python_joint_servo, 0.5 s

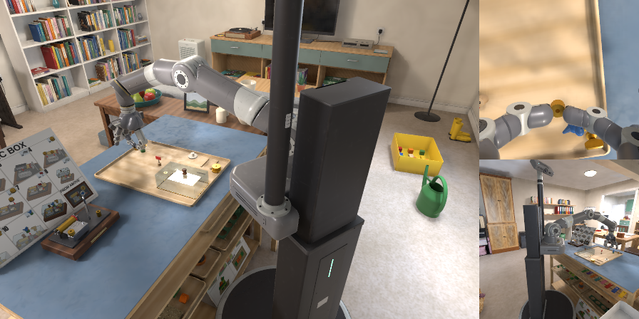R joints -27 65 -4 48 -19 79 -19, 734 316 862, 0 0 -100, 94 34 0, 10, tips 0 -19 158, 30 104 172, 0 14 161, -30 105 172. Torso joints 747. Base. Camera -539 561 1566, 72 -45 -54, -53 -85 0
arm.servo_j([-0.466, 1.142, -0.068, 0.836, -0.324, 1.379, -0.331])
arm.gripper.move(0.010)
arm.move_thumb(0.000, -0.019, 0.158)
arm.move_index(0.030, 0.104, 0.172)
arm.move_middle(0.000, 0.014, 0.161)
arm.move_ring(-0.030, 0.105, 0.172)
torso.move(0.747)
base.move(0.000, 0.000, 0.000)

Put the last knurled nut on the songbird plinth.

arm.servo_j([-0.478, 1.107, -0.063, 0.893, -0.321, 1.340, -0.328])
arm.gripper.move(0.000)
arm.move_thumb(0.000, -0.014, 0.155)
arm.move_index(0.030, 0.095, 0.176)
arm.move_middle(0.000, 0.006, 0.156)
arm.move_ring(-0.030, 0.108, 0.170)
